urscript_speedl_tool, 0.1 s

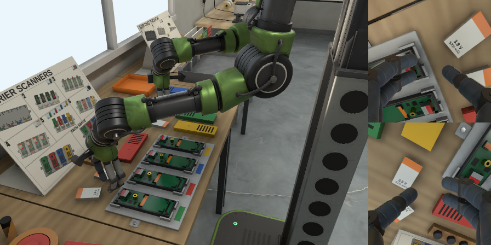R -80 516 966, 0 100 0, 26 0 -97, 30, tips 0 -24 145, 12 23 146, -12 23 146. L -205 555 615, 1 100 -1, -72 1 70, 31, tips 0 24 146, 12 -24 147, -12 -24 146. Base. Camera 623, 0 52 86, 100 0 0

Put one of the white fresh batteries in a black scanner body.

speedl(in_tool([-0.004, 0.001, 0.001, 0.00, 0.00, 0.00]), a=5) # right
rq_move(194) # right
set_thumb([0.000, 0.000, 0.000]) # right
set_index([0.000, 0.000, 0.000]) # right
set_middle([0.000, 0.000, 0.000]) # right
speedl(in_tool([0.096, 0.087, 0.026, -0.03, 0.00, 1.38]), a=5) # left
rq_move(192) # left
set_thumb([0.000, 0.000, 0.000]) # left
set_index([0.000, 0.000, 0.000]) # left
set_middle([0.000, 0.000, 0.000]) # left
set_base([0.000, 0.000, 0.00])
